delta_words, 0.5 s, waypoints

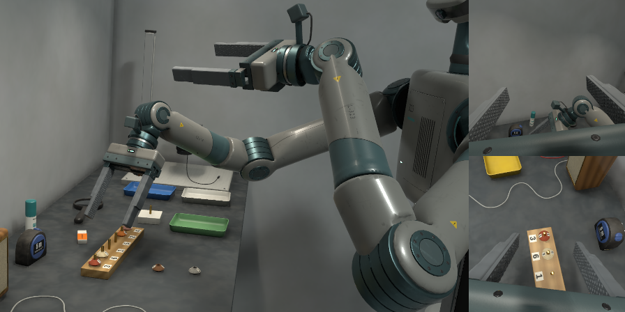R -235 411 1090, -24 78 -57, -91 3 42, 90. L -55 55 983, -86 7 51, 47 -32 83, 128. Camera 523, 2 22 97, 100 -9 0

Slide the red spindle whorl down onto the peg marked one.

R left 10 down 20 near 24 tipaway 7 ccw 3 tipright 2 L right 0 tipaway 0
